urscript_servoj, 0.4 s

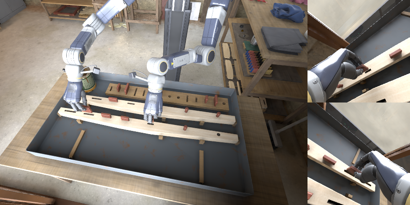R joints 60 57 -75 70 51 -55 6, 599 -381 125, 0 0 -100, 100 0 0, 8, tips 15 34 124, 24 57 126, 6 56 125, -10 42 56, -22 42 51. L joints -16 45 -30 62 -4 -74 43, 600 -51 126, 0 0 -100, -100 0 0, 7, tips 15 -37 124, 24 -59 125, 6 -59 125, -10 -43 56, -22 -41 51. Torso joints 580. Base. Camera 966 38 744, -58 -11 -80, -18 98 -1
servoj([1.0557, 1.0003, -1.3041, 1.2301, 0.8835, -0.9553, 0.1040]) # right
rq_move(235) # right
set_thumb([0.015, 0.034, 0.124]) # right
set_index([0.024, 0.057, 0.126]) # right
set_middle([0.006, 0.056, 0.125]) # right
set_ring([-0.010, 0.042, 0.056]) # right
set_little([-0.022, 0.042, 0.051]) # right
servoj([-0.2755, 0.7825, -0.5182, 1.0773, -0.0700, -1.2923, 0.7545]) # left
rq_move(236) # left
set_thumb([0.015, -0.037, 0.124]) # left
set_index([0.024, -0.059, 0.125]) # left
set_middle([0.006, -0.059, 0.125]) # left
set_ring([-0.010, -0.043, 0.056]) # left
set_little([-0.022, -0.041, 0.051]) # left
set_torso([0.580])
set_base([0.000, 0.000, 0.0000])

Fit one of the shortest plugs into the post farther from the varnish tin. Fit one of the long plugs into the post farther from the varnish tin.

servoj([1.0374, 1.0017, -1.3003, 1.1947, 0.9029, -0.9507, 0.0786]) # right
rq_move(255) # right
set_thumb([0.016, 0.046, 0.120]) # right
set_index([0.023, 0.051, 0.124]) # right
set_middle([0.006, 0.050, 0.122]) # right
set_ring([-0.011, 0.042, 0.056]) # right
servoj([-0.2613, 0.7358, -0.5329, 1.1132, -0.1052, -1.2431, 0.7683]) # left
rq_move(255) # left
set_thumb([0.016, -0.050, 0.120]) # left
set_index([0.023, -0.053, 0.123]) # left
set_middle([0.006, -0.052, 0.122]) # left
set_ring([-0.010, -0.044, 0.055]) # left
